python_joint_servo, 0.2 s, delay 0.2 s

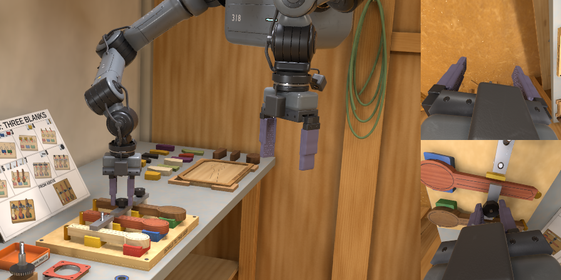R joints 44 39 -81 98 -71 -37 83, 353 -183 955, 0 0 -100, 84 -55 0, 33. L joints -35 111 16 133 -63 -1 142, 317 378 1194, 0 0 -100, 0 -100 0, 94. Torso joints 757. Base. Camera 1069 1159 1456, -58 -78 -22, -81 59 4
right.servo_j([0.769, 0.685, -1.421, 1.708, -1.232, -0.641, 1.440])
right.gripper.move(0.033)
left.servo_j([-0.612, 1.937, 0.279, 2.317, -1.104, -0.017, 2.476])
left.gripper.move(0.094)
torso.move(0.757)
base.move(0.000, 0.000, 0.000)

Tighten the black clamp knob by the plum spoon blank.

right.servo_j([0.667, 0.673, -1.274, 1.699, -1.296, -0.702, 2.294])
right.gripper.move(0.000)
left.servo_j([-0.609, 1.937, 0.279, 2.318, -1.106, -0.015, 2.476])
torso.move(0.756)
